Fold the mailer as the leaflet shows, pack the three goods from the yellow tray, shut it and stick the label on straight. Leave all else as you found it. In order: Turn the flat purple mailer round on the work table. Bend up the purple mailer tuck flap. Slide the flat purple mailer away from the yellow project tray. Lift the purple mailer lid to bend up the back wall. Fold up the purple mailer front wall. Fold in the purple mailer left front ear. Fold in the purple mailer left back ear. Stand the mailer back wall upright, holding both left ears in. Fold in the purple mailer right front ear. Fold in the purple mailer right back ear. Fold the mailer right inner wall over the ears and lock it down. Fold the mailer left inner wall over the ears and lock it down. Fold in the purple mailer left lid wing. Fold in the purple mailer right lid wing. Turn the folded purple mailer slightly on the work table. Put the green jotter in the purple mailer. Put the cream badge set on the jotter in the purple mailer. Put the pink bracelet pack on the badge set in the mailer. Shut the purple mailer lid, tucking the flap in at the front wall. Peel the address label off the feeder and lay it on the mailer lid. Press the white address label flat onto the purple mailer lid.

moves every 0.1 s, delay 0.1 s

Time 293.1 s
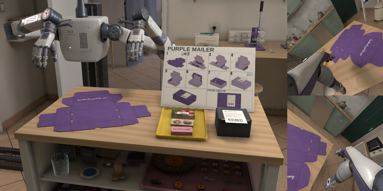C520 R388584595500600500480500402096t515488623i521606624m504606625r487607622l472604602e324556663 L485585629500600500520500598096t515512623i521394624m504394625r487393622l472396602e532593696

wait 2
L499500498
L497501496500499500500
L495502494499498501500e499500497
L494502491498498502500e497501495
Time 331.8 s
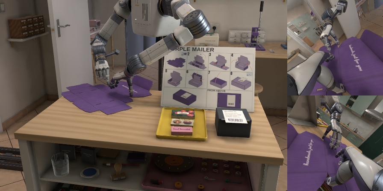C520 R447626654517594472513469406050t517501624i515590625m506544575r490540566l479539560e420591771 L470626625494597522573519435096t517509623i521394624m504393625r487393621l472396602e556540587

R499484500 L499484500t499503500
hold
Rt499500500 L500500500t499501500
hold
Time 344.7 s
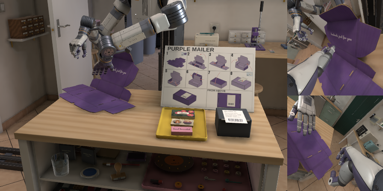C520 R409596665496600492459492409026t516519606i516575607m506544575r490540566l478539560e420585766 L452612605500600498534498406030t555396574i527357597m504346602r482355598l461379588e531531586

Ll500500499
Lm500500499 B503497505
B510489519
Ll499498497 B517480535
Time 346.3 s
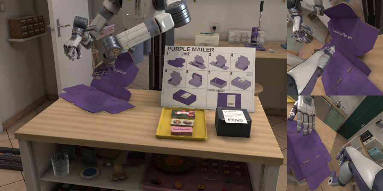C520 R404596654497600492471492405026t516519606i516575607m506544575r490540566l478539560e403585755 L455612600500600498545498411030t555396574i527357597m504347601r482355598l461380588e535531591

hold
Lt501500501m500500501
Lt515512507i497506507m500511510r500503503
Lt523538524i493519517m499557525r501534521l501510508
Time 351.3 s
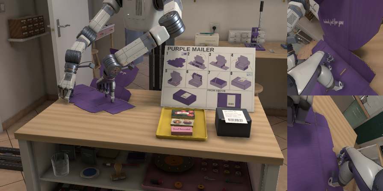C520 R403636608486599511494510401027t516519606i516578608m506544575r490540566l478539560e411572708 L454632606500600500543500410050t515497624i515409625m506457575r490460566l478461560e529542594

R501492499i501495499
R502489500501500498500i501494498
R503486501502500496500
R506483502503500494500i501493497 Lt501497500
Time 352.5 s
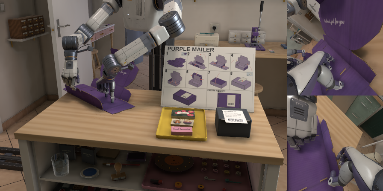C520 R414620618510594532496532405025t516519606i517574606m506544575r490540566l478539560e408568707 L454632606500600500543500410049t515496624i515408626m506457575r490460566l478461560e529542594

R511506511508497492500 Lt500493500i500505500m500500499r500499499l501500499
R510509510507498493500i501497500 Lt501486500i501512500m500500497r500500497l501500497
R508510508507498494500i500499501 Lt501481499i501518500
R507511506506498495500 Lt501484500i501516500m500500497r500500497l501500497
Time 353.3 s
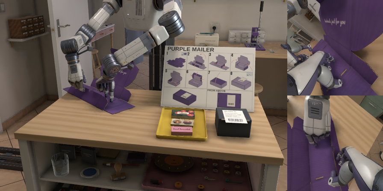C520 R421624625521586546505546412024t516519606i517571606m506544575r490540566l478539560e411569705 L453632606500600500544500410041t515489624i516411625m506456569r490460561l479461555e528542594

R499503498i499505502 Lt500504500i500502500l500499499
R495497494i499506503 Li500501500m501500500r500498501l500500501
R490492490i499506503 Lt500505500m500500502r499499502
R486492486e496481487 Li499500500m500500503r499500503l500501502
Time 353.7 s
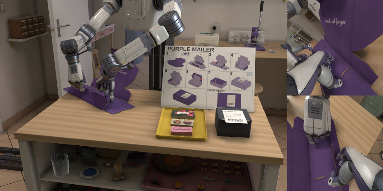C520 R420624625521586547505547412025t516519606i516574607m506544575r490540566l478539560e411568705 L453632606500600499544500410041t515489625i516411625m506456567r491459559l479460554e528542594

R483496484e496476483 L503514497t499506500m500500503l500500502
R481497482i500502500e501473479 Li499499500r500500502
R480494481e505471476 Lm500500502r500500502l501500502
R480486482i500500499e505469477 Lt500506500
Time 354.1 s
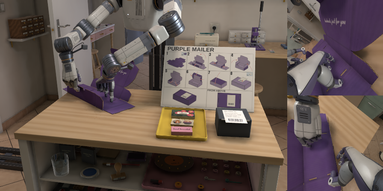C520 R414621619522585547506547412027t516519606i516578609m506544575r490540566l478539560e410559697 L453632606500600499544499410041t515490624i516411625m507456570r490459562l478460556e528542594

R482480484i500498499e505470480
R488485490i500497499e503480488 Lm500500501r500500501
R495496495e501493496
Lm500500501
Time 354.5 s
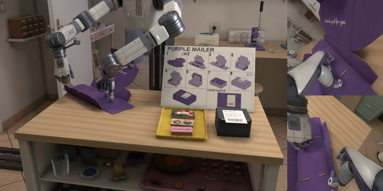C520 R408613613522586547506547412026t516519606i516577608m506544575r490540566l478539560e413547689 L453632606500600499544500410041t515489624i516410625m506457572r490459564l479461558e528542594

hold
Ll500500501
Lt500507500
R499502497
hold
R499502497
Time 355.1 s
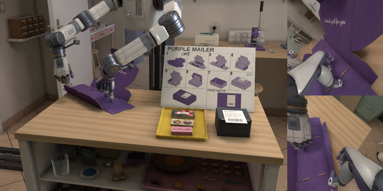C520 R407614613521586547506547412026t516519606i516575608m506544575r490540566l478539560e413547689 L453632606500600499544500410041t515490624i516411625m506457573r490459564l479461559e528542594

hold
hold
R493501501492498499500t499495503i499506504
R487500504484496498500t499491512i498514516e463520543
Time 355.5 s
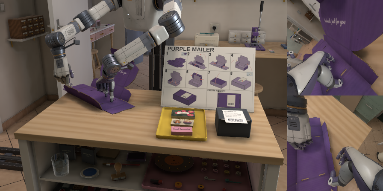C520 R407613613521587544507543410028t516518607i516577609m506544575r490540566l478539560e410549692 L453632606500600499544500410041t515489624i516410625m506457573r490459564l479461559e528542594

R481500510479495498500t499482517i499522517
R481499510476495497500t499483513
R481498510474495496500t501487506
R481498510473494496500
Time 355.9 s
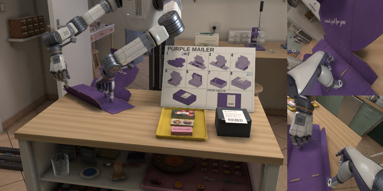C520 R400612616523596513515510402058t515498624i515599626m506544575r490540566l478539560e396559713 L453632606500600499544500410043t515491624i516410625m506457573r490459564l479461559e528542594

R480499510474494497500t500497501
R479501510474494497500t499499500
R479501509474495497500
R480501509474495497500
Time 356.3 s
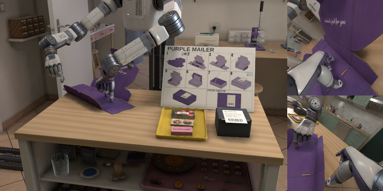C520 R392611620528594482523476406061t515495625i515599626m506544575r490540566l478539560e394567725 L453632606500600499544500410043t515491624i516410625m506457573r490459564l479461559e528542594

R483502507479495497500
R490503502489497498500
hold
R500502497
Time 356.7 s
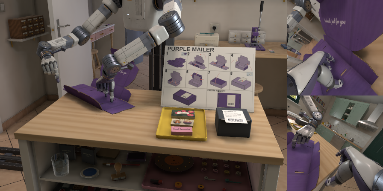C520 R387611621533586461526452416061t515495624i515599626m506544575r490540566l478539560e397574731 L453632606500600499544500410043t515491624i516411625m506457573r490459564l479461559e528542594

hold
R501508495
R504519489
R508528487
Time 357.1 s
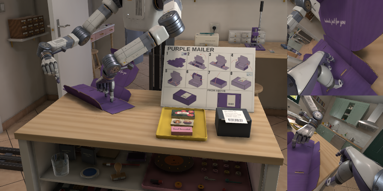C520 R388614620533586462526453416061t515495624i515599626m506544575r490540566l478539560e399575729 L453632606500600499544500410043t515491624i516411625m506457573r490459564l479461559e528542594

R512530490
R512524496
R509511502
R508500508e497505519
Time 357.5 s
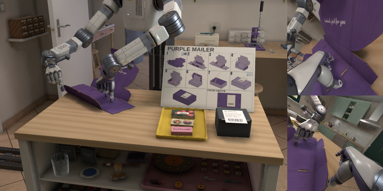C520 R393622618533586462526453416061t515495624i515599626m506544575r490540566l478539560e403577726 L453632606500600499544500410043t515491624i516410625m506457573r490459564l479461559e528542594

R512494512500499500500
R519493513500495501500
R527492511500490502500
R535491505499485502500
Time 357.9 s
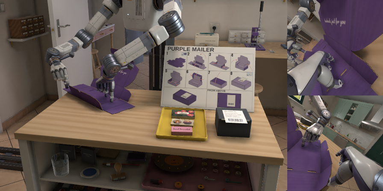C520 R399619624533587463531453417061t514495624i515599626m506544575r490540566l478539560e401580735 L453632606500600499544500410043t515491624i516410625m506457573r490459564l479461559e528542594

R538492497499483503500
R536495487499486503500t502500500
R530498477499492503500
R522502470498497502500
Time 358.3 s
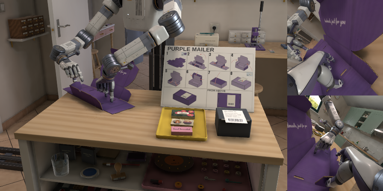C520 R415616623536588468549453427062t514494624i515599626m506544575r490540566l478539560e402580733 L453632606500600499544500410043t515491624i516410625m506457573r490459564l479461559e528542594

R511506467499500502500t502502501
R502508469
R496508475
R494507483
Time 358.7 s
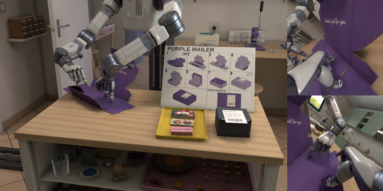C520 R420618611534588467551453428062t516494624i515599626m506544575r490540566l478539560e407578721 L453632606500600499544500410043t515491624i516410625m506457573r490459564l479461559e528542594

R495505490t499502501
hold
Rt498502500
hold
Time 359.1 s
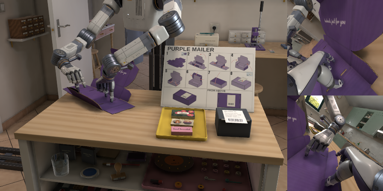C520 R419619608534588467551453428061t516496625i515599626m506544575r490540566l478539560e409576716 L453632606500600499544500410043t515491624i516410625m506457573r490459564l479461559e528542594

Rt498501499
hold
hold
hold
Rt498500500
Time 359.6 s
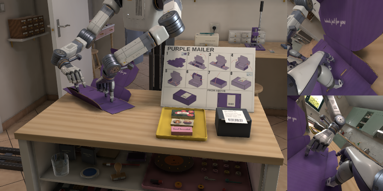C520 R419619608534588467551453428060t515496624i515599626m506544575r490540566l478539560e409576716 L453632606500600499544500410043t515491624i516410625m506457573r490459564l479461559e528542594

hold
Rt498499500
hold
hold
hold
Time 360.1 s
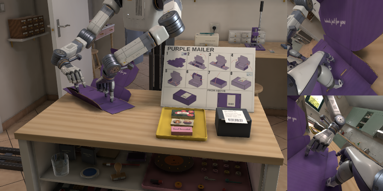C520 R419619608534588467551453428061t514495624i515599626m506544575r490540566l478539560e409576716 L453632606500600499544500410043t515491624i516410625m506457573r490459564l479461559e528542594

Rt499500500
hold
Rt500499500
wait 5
R500502499t500500499
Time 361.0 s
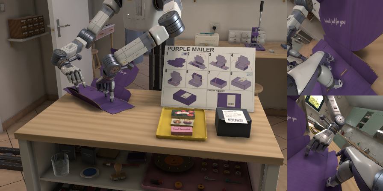C520 R419619608534588467551453428062t515495624i515599626m506544575r490540566l478539560e409576716 L453632606500600499544500410043t515491624i516410625m506457573r490459564l479461559e528542594

R501499507e494503512
R502495522t500501500e489508530
R498493532500499499500e486509539
R490494533501498497500
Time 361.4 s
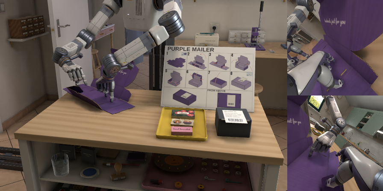C520 R419616617534588467551453428061t515495624i515599626m506544575r490540566l478539560e405579726 L453632606500600499544500410043t515491624i516410625m506457573r490459564l479461559e528542594

R480494528502501496500
R472491522502507496500
R474491514502509497500
R485496505
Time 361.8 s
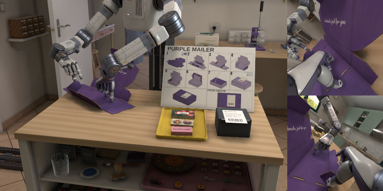C520 R411613626536587467545453424061t515495624i515599626m506544575r490540566l478539560e401579735 L453632606500600499544500410043t515491624i516410625m506457573r490459564l479461559e528542594

R495500499
hold
hold
R503505518503500507500
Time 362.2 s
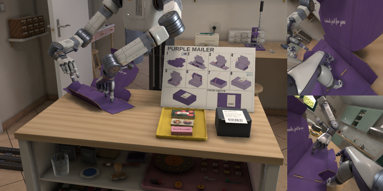C520 R409612627536587467543453423061t515495624i515599626m506544575r490540566l478539560e399579738 L453632606500600499544500410044t515492624i516410625m506457573r490459564l479461559e528542594

R507508538505500514500
R510509548505500517500
R510509547505500517500
R510510546505499516500
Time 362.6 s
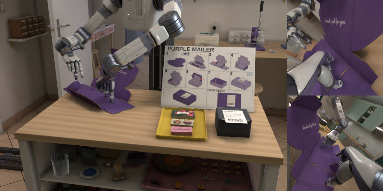C520 R411615646514595472552469420061t515495624i515599626m506544575r490540566l478539560e395577758 L453632606500600499544500410044t515492624i516410625m506457573r490459564l479461559e528542594

R510510546506499516500
R510510546506499517500
R510510546506500517500
R510510546505500516500
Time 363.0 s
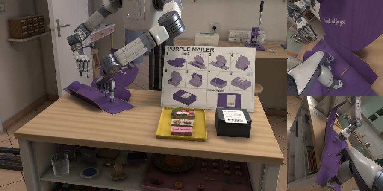C520 R414618665493597478557486419061t515495624i515599626m506544575r490540566l478539560e393574772 L453632606500600499544500410044t515492624i516410625m506457573r490459564l479461559e528542594

R511511544505499516500
R513517531505499513500
R516522515504500509500
R518523491502500505500
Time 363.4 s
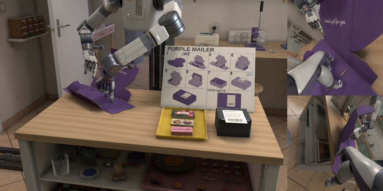C520 R419625682472594484559504419061t515495624i515599626m506544575r490540566l478539560e397572786 L453632606500600499544500410044t515492624i516410625m506457573r490459564l479461559e528542594

R516520474
R505509474501500500500
R494498484
R485492489499500499500
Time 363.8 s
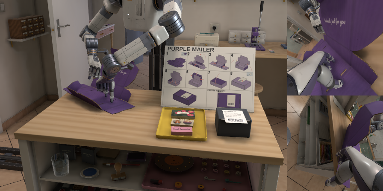C520 R422629674470594485559505419061t515495624i515599626m506544575r490540566l478539560e400579778 L453632606500600499544500410044t515492624i516410625m506457573r490459564l479461559e528542594

R483490488498500498500
R482488481499500495500
R485487474500500492500i500500499
R491488467501500489500
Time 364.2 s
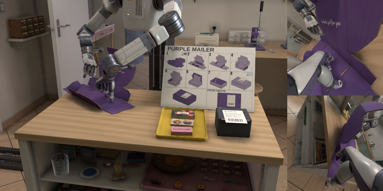C520 R416624667476596483559500419060t515495624i516597626m506544575r490540566l478539560e396576773 L453632606500600499544500410044t515492624i516410625m506457573r490459564l479461559e528542594

R499491464503500486500
R510496466505500486500i499502499
R518500469507500487500
R524506476507499488500i499503499
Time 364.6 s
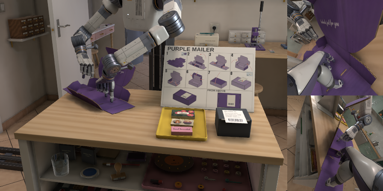C520 R421622654495599490559495419060t515495624i515597625m506544575r490540566l478539560e396578757 L453632606500600499544500410044t515492624i516410625m506457573r490459564l479461559e528542594

R525509483507499490500
R522511493504500494500i500503500
R517510497
R509508500
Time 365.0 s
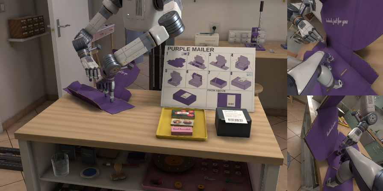C520 R430624651505600497559495419061t515495624i514600625m506544575r490540566l478539560e399581750 L453632606500600499544500410044t515492624i516410625m506457573r490459564l479461559e528542594

R503504499
R500502499501500500500i501500500
Ri501499500
Ri501499501
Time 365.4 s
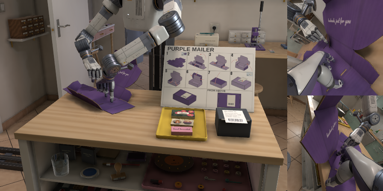C520 R432626651505600497558495419062t515495624i515600625m506544575r490540566l478539560e400582750 L453632606500600499544500410044t515492624i516410625m506457573r490459564l479461559e528542594

Ri501499501
Ri501498501
hold
hold
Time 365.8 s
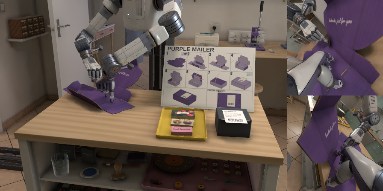C520 R432625651505600497558495419061t515495624i515598626m506544575r490540566l478539560e400582750 L453632606500600499544500410044t515492624i516410625m506457573r490459564l479461559e528542594

hold
Ri500499499
hold
Ri500500499
hold
Ri500501500
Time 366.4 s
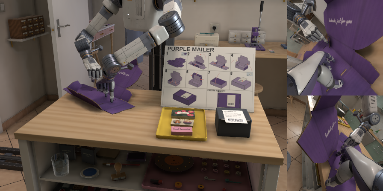C520 R432625651504600497558495419061t515495624i515598625m506544575r490540566l478539560e400582750 L453632606500600499544500410044t515492624i516410625m506457573r490459564l479461559e528542594

hold
R499501498
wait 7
Ri500501501
hold
hold
Ri500499500
